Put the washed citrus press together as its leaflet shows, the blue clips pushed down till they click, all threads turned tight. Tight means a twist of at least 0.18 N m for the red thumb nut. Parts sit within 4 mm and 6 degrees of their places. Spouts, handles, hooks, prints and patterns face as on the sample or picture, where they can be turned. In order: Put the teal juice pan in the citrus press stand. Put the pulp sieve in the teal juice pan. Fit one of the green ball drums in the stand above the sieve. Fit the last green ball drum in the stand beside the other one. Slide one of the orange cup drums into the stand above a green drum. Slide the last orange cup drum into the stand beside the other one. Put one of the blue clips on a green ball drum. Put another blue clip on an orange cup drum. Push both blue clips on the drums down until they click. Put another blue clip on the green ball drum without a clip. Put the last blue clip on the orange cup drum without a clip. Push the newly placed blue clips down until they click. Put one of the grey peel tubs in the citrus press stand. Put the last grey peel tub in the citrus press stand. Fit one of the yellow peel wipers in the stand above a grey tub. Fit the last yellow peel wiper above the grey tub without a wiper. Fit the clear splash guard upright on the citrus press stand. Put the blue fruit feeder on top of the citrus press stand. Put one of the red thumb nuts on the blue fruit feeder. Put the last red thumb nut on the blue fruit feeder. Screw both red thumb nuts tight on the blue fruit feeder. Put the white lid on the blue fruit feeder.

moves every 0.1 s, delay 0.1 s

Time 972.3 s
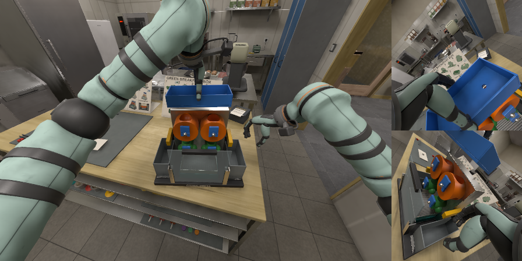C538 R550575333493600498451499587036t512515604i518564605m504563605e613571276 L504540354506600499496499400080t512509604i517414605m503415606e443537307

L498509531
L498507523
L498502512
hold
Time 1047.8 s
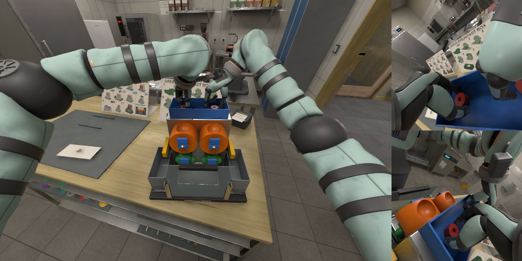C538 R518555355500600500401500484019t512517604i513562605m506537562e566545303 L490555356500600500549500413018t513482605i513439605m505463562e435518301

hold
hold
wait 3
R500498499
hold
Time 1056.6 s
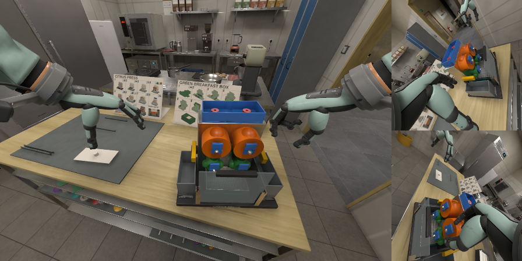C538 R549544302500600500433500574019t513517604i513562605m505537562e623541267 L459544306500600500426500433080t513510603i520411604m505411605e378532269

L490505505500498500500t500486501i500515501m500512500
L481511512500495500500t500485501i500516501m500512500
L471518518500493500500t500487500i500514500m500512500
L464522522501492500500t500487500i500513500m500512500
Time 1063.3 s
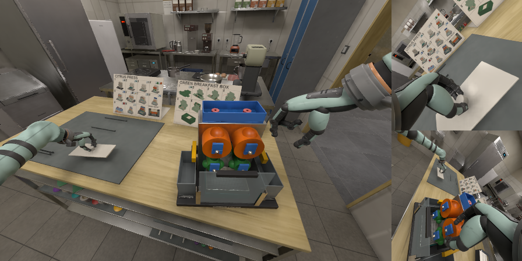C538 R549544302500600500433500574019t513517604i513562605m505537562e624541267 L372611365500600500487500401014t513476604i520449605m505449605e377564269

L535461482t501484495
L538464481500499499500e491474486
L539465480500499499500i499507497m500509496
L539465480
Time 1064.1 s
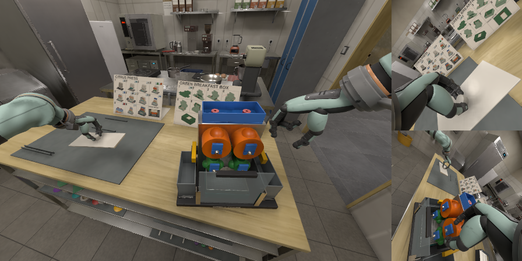C538 R549545302500600500433500574019t513517604i513562605m505537562e624541267 L402583351500600501490501401014t513476604i520449605m506449605e371546259

L539464481500499499500
L538465480500499499500
L539465480
L539464481499499499500
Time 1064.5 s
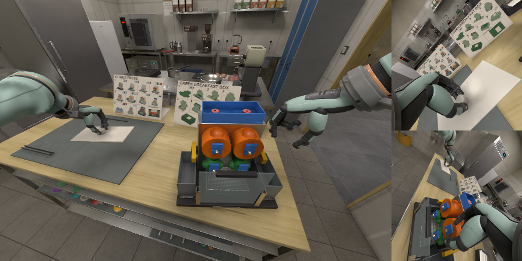C538 R549545302500600500433500574019t513517604i513562605m505537562e624541267 L418568342499600501492501400014t513476604i520449605m506449605e373540261

L539464481
L539465481500499500500
L539465481500499500500
L538465480500499500500
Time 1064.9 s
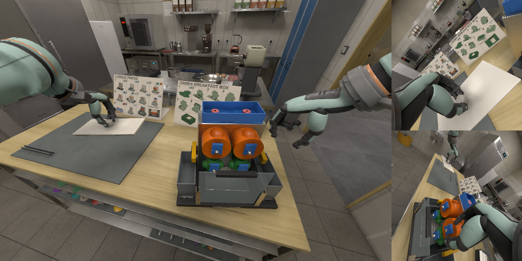C538 R549545302500600500433500574019t513517604i513562605m505537562e624541267 L435554334500600500494500400014t513476604i520449605m506449605e377535268

L538465480500499500500
L537466481500499499500
L529472485499499499500
L520480489
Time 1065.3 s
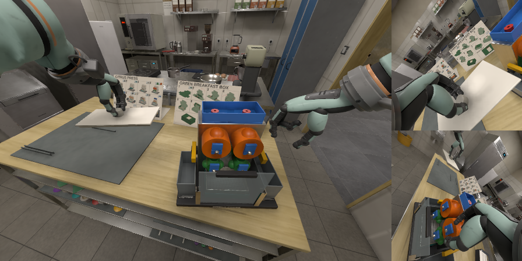C538 R549545302500600500433500574019t513517604i513562605m505537562e623541267 L451539326500600501496501400014t513476604i520449605m506449605e386525277

L510489494500500500500
L502496497
Li499506498m499510495
hold
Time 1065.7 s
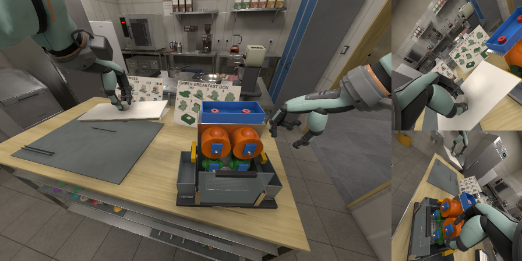C538 R548545302500600500433500574019t513517604i513562605m505537562e623541267 L457534324499600500496500400014t513476604i520449605m506449605e390520279

hold
hold
hold
hold
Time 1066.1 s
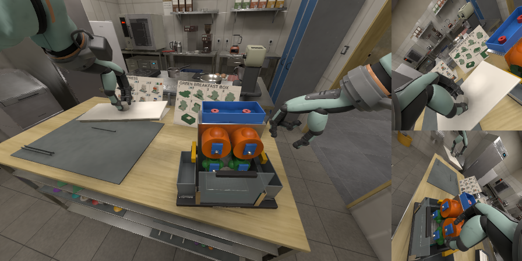C538 R548545302500600500433500574019t513517604i513562605m505537562e623541267 L457534324500600500496500400014t513476604i520449605m506449605e390520279

hold
L499499499
hold
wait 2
B498497500
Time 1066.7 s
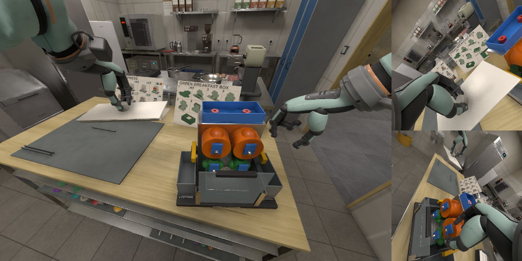C538 R549545302500600500433500574019t513517604i513562605m505537562e623541267 L456535324500600500496500400014t513476604i520449605m506449605e390520279

B491488500
B482475500
B474465500
B470459500
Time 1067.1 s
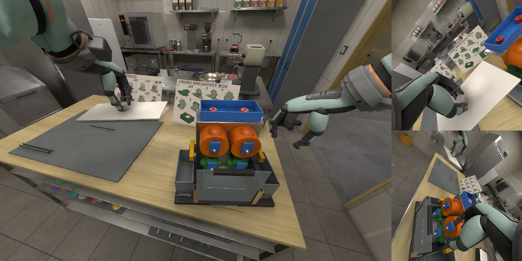C538 R549544301501600499433501574019t513517604i513562605m505537562e627541264 L457535323501600499496499400014t513476604i520449605m506449605e393519277

B470458500
B473462500
B479471500
B488483500
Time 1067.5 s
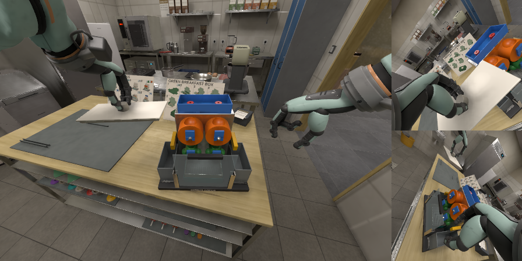C537 R548545302499600500433499574019t513517604i513562605m505537562e621541269 L456534324499600500496500400014t513476604i520449605m506449605e388520281

hold
hold
hold
hold
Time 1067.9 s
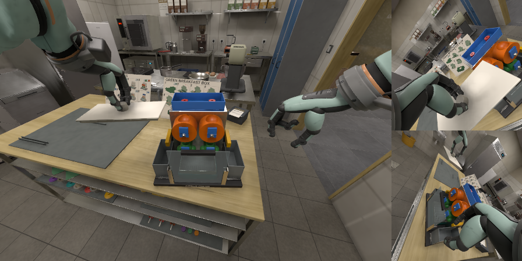C538 R548545303500600500433500574019t513517604i513562605m505537562e622541268 L456535324500600500496500400014t513476604i520449605m506449605e389521279

hold
hold
hold
hold
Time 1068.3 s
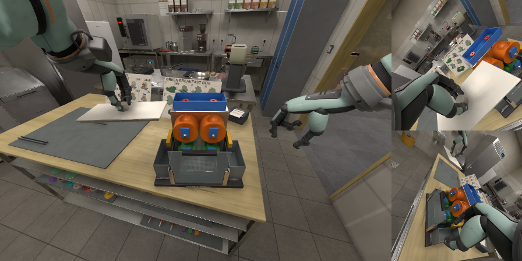C538 R548545302500600500433500574019t513517604i513562605m505537562e623541267 L456534323500600500496500400014t513476604i520449605m506449605e390520279

hold
Li499505499m499511495
L505498500
L515497505
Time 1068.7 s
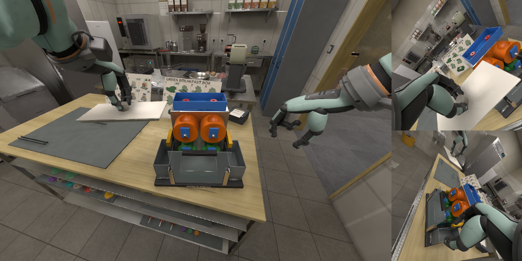C538 R549545302500600500433500574019t513517604i513562605m505537562e624541267 L456535324500600500496500400014t513476604i520449605m505449605e390520279

L526498512500500501500e525500523
L537498519500499502500
L544499523
L547497523501500501500
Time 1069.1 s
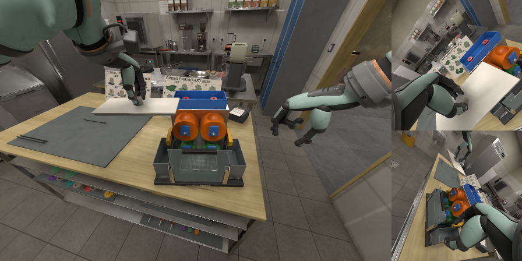C538 R549543301500600500433500574019t513517604i513562605m505537562e623540267 L467533329498600499497499400014t513476604i520449605m505449605e401517287

L546498522502500501500
L546497522502499501500e550502522
L545498523501499501500
L543500525501500501500
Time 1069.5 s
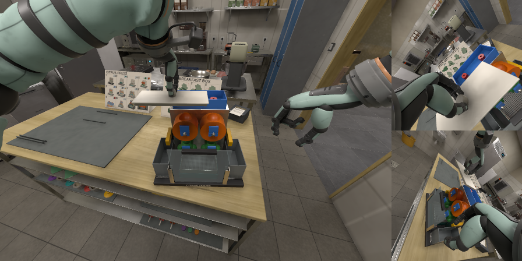C538 R548543301500600500433500574019t513517604i513562605m505537562e623539267 L487533339496600500498500400014t513476604i520449605m505449605e421515297

L536502528501500501500
L523506533
L512510537
L503512539502500499500
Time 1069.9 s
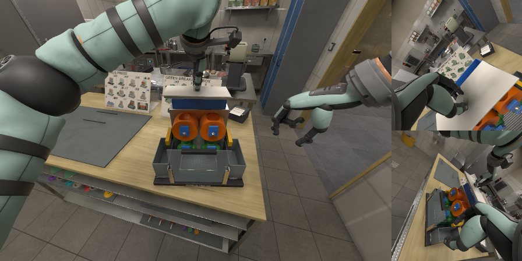C538 R548543301500600500433500574019t513517604i513562605m505537562e623539267 L503534352493600499498499400014t513476604i520449605m505449605e441518302

L499512536
L498509529
L498505519
L499501507
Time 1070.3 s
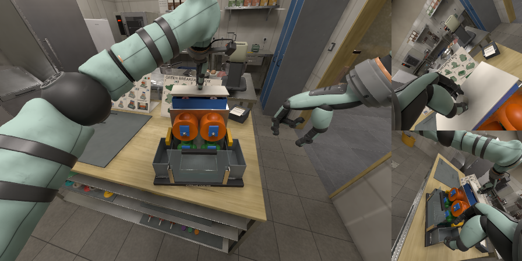C538 R548543301500600500433500574019t513517604i513562605m505537562e623539266 L505540368494600500498500400014t513476604i520449605m505449605e451524303

hold
L497498499
L497498499
hold
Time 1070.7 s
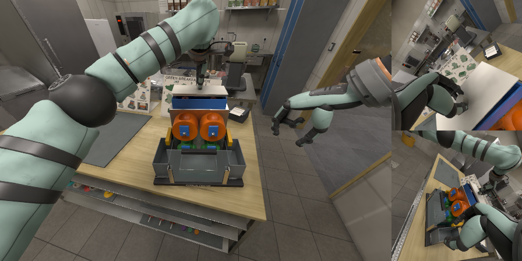C538 R548543301500600500433500574019t513517604i513562605m505537562e623539267 L505541370494600501498501400014t513476604i520449605m505449605e452524303

hold
hold
Lt500485496i499506498m500511494
hold
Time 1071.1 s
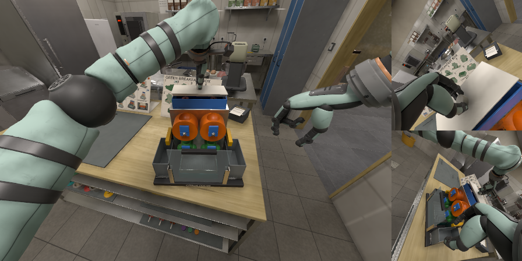C538 R548543301500600500433500574019t513517604i513562605m505537562e623539266 L505541370494600501498501400014t513476604i520449605m505449605e452524303

hold
L497498497
hold
hold
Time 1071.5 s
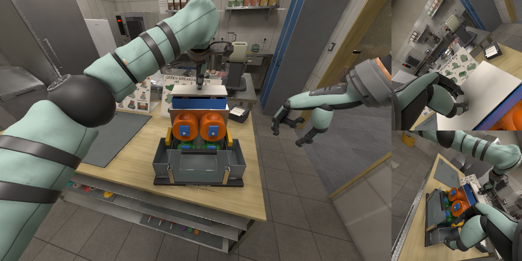C538 R548543301500600500433500574019t513517604i513562605m505537562e623539267 L504541370494600501498501400014t513477605i520450605m506450605e451524303

hold
L499501498499500500500
L499505498498500499500
L498507498498500499500
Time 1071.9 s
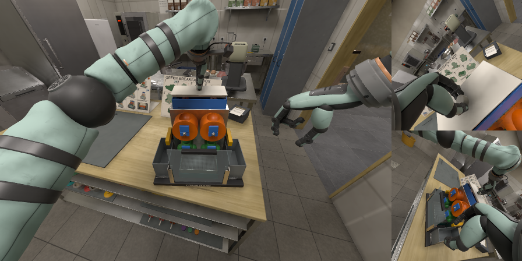C538 R548543301500600500433500574019t513517604i513562605m505537562e623539267 L504542370494600500498500400014t513477605i520450605m506450605e451525303

L498507498
hold
hold
hold
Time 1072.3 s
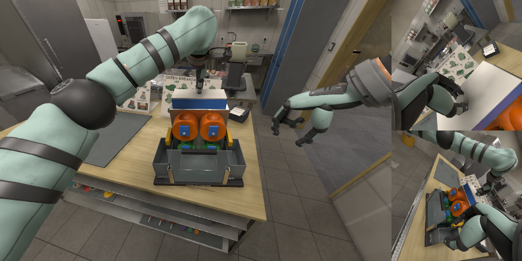C538 R548543301500600500433500574019t513517604i513562605m505537562e623539266 L504544370495600498498498400014t513476605i520449605m506449605e451526304

hold
hold
L499499498t500488497i499503499m499509496
Lt500496499i500501500m500503499
Lt500501500i500499500m500499500
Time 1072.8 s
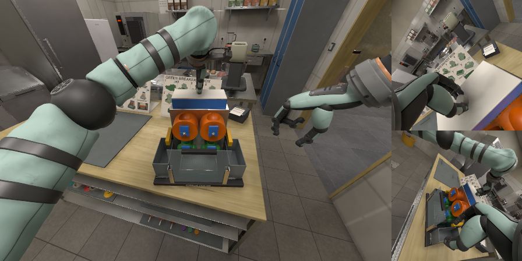C538 R548543301500600500433500574019t513517604i513562605m505537562e623539266 L504545370495600498498498400015t513477605i520449605m506449605e450526304

Lt500501500i500499500
Lt500502500i500498500m500498500
Lt500502500i500497500m500498500
Lt500505500i500493500m500493500
Lt500506500i500491500m500491500
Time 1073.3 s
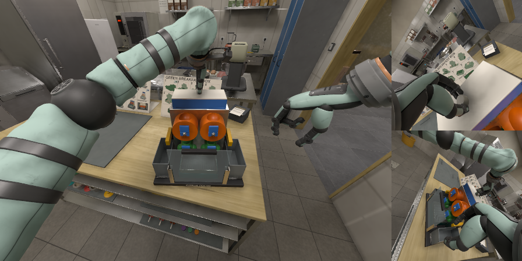C538 R548543301500600500433500574019t513517604i513562605m505537562e623539267 L504544370495600498498498400023t513480605i520445605m506445605e451526304

Lt500504500
Lm499496500
hold
hold
L498497498
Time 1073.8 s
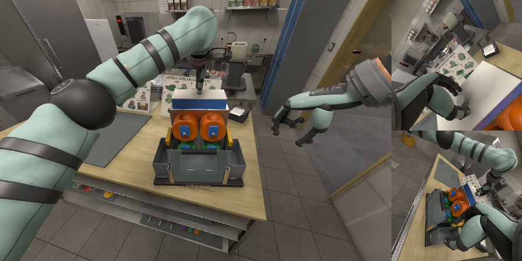C538 R548543301500600500433500574019t513517604i513562605m505537562e623539267 L504545370495600498498498400034t513484605i520438605m505438605e451526304

L497487497
L493479493500502500500
L482483479500509499500
L469491465500516499500
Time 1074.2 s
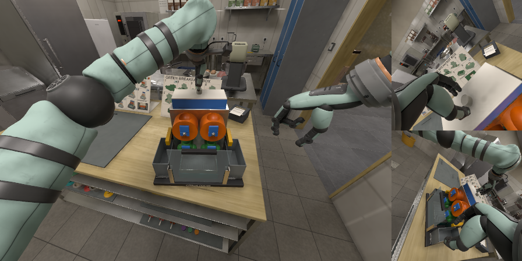C538 R548543301500600500433500574019t513517604i513562605m505537562e623539267 L502539368495600499495498400034t513484605i520438605m505437605e444524304

L460497459500518499500
L459499457499519499500
L461499457498519499500
L463499457498520499500
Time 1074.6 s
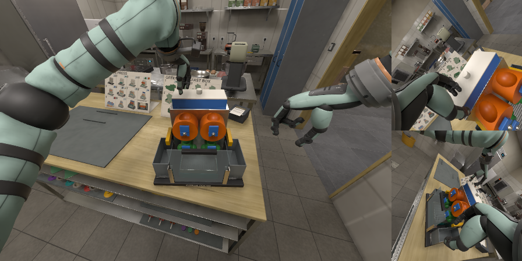C538 R548543301500600500433500574019t513517604i513562605m505537562e623539267 L489538353496600501472500404034t513484605i520438605m505437605e424528302

L463499457498520499500e453516482
L463499457498519499500e456516479
L462499457498519499500e458514475
L463498459499519499500
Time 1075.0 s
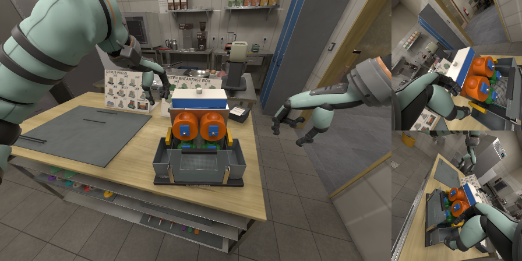C538 R548542301500600500433500574019t513517604i513562605m505537562e623539267 L473538335498600501445500416034t513484605i520438605m505437605e401534294

L470498466499515499500
L480499475498511499500
L490499487498506500500
L497499496
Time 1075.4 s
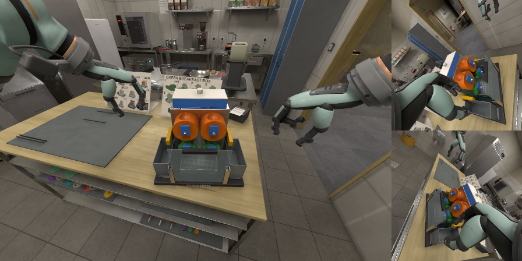C538 R549542301500600500433500574019t513517604i513562605m505537562e624539267 L460538320500600501427501432034t513484605i520438605m505437605e387538283

hold
hold
hold
hold
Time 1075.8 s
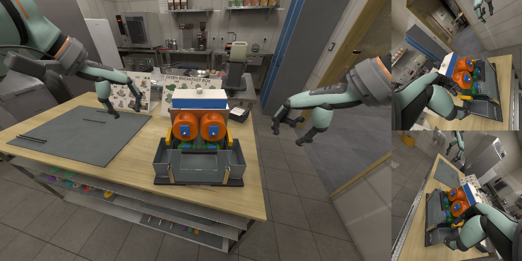C538 R548543301500600500433500574019t513517604i513562605m505537562e623539267 L459538320500600500427500432034t513484605i520438605m505437605e387538283

L500499498
L501499499
hold
hold
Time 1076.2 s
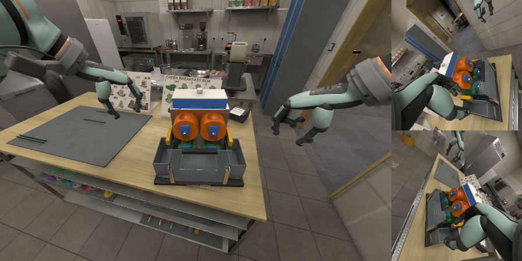C538 R548543301500600500433500574019t513517604i513562605m505537562e623539267 L459538320500600500427500432034t513484605i520438605m505437605e387538283

hold
hold
hold
hold
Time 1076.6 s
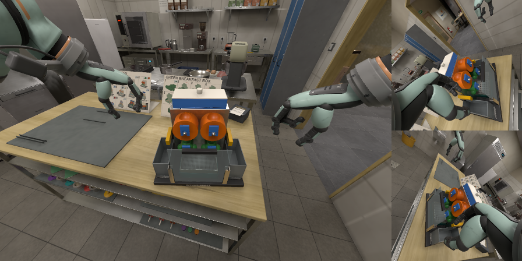C538 R548543301500600500433500574019t513517604i513562605m505537562e623539267 L459538320500600500427500432034t513484605i520438605m505437605e387538283

hold
hold
hold
hold
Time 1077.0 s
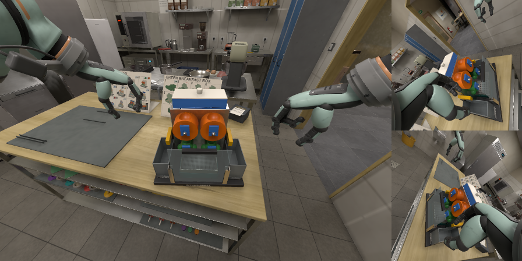C538 R548543301500600500433500574019t513517604i513562605m505537562e623539267 L459538320500600500427500432034t513484605i520438605m505437605e387538283

done
